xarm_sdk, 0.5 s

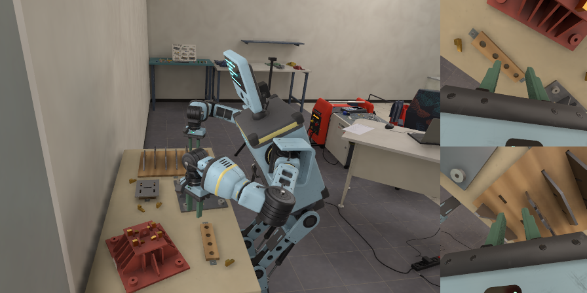R 385 -247 983, -1 1 -100, 91 -42 -1, 30. L 441 355 1005, 0 0 -100, 57 -82 0, 44. Base. Camera 539 1297 1677, -17 -90 -40, -98 17 5
right.set_servo_cartesian([384.7, -247.4, 983.2, -179.4, -0.4, 64.9])
right.set_gripper_position(228)
left.set_servo_cartesian([440.7, 354.6, 1005.1, -179.9, -0.3, 34.6])
left.set_gripper_position(341)
base.move(0.0, 0.0, 0.0)

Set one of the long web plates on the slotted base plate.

right.set_servo_cartesian([415.0, -335.1, 987.2, -179.9, -0.4, 88.5])
left.set_servo_cartesian([440.5, 354.8, 1005.1, -179.9, -0.3, 34.6])
base.move(-0.1, 0.0, 0.0)
